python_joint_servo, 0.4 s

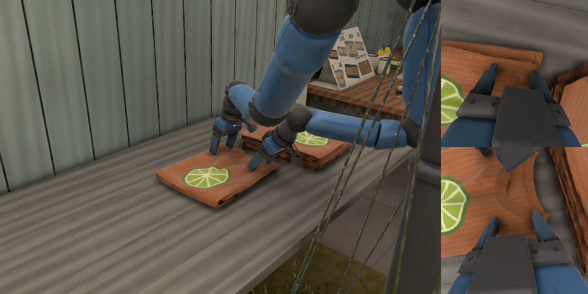R joints -28 -17 113 -16 -65 31, 430 -90 37, 57 3 -82, 0 -100 -4, 73. L joints -34 36 51 -11 -74 36, 602 -88 35, 28 4 -96, 0 -100 -4, 73. Torso joints 716. Base. Camera -303 861 652, 63 -65 -42, -72 -69 0
right.servo_j([-0.492, -0.289, 1.969, -0.274, -1.130, 0.549])
right.gripper.move(0.073)
left.servo_j([-0.597, 0.622, 0.885, -0.195, -1.299, 0.623])
left.gripper.move(0.073)
torso.move(0.716)
base.move(0.000, 0.000, 0.000)

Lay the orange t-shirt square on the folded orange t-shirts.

right.servo_j([-0.487, -0.285, 1.919, -0.275, -1.084, 0.557])
left.servo_j([-0.596, 0.636, 0.816, -0.198, -1.244, 0.633])
